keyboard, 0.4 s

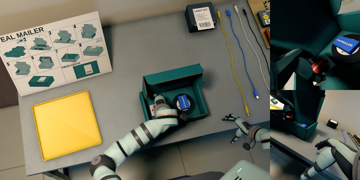R 384 1302 312, -42 90 -10, -22 1 97, 81, tips 13 -11 103, 18 89 104, 3 90 105. L 102 1297 410, 0 100 0, 24 0 -97, 49, tips 13 -9 105, 18 -70 106, 3 -70 106. Base. Camera 2143, 0 94 35, 100 0 0

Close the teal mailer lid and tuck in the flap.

L> a3 r50 s34 l1
